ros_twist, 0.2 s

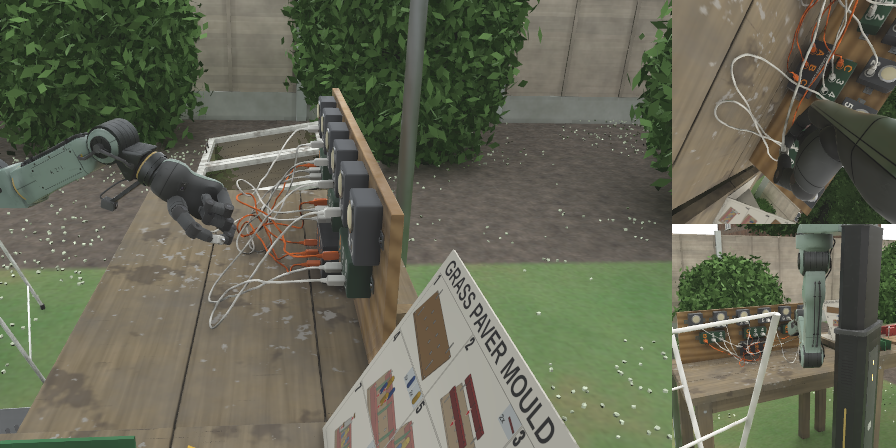R 371 -482 168, -6 -92 -38, 94 7 -33, 1, tips 21 42 129, 25 70 132, 8 55 75, -14 52 67. Base. Camera -85 -1376 613, 58 72 -38, 79 -62 3

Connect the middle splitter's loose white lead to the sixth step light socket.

twist: {linear: {x: 0.003, y: -0.131, z: 0.059}, angular: {x: -0.03, y: 0.25, z: 0.69}}
gripper: {position: 0.000}
thumb: {thumb_x: 0.000, thumb_y: 0.000, thumb_z: 0.000}
index: {index_x: 0.000, index_y: 0.000, index_z: 0.000}
middle: {middle_x: 0.000, middle_y: 0.000, middle_z: 0.000}
ring: {ring_x: 0.000, ring_y: 0.000, ring_z: 0.000}
cmd_vel: {linear: {x: 0.000, y: 0.000}, angular: {z: 0.00}}
